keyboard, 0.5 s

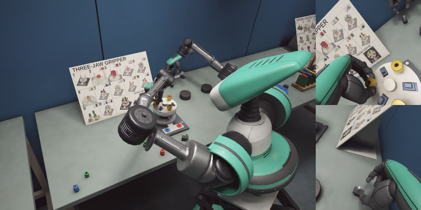R 108 763 1261, 3 98 -20, -98 0 -18, 17, tips 15 24 125, 15 69 125, 6 44 74, -10 40 66, -22 39 59. L 7 704 928, 0 100 0, 48 0 -88, 16, tips 16 -30 124, 25 -60 125, 5 -62 125, -10 -41 57, -21 -41 52. Base. Camera 840, 1 62 78, 100 -2 0

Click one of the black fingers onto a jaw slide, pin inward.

L> e13 x15 thumb 1 -9 -7 index -1 5 -3 middle 0 4 -2 ring 0 -2 -2 little -1 -2 -1
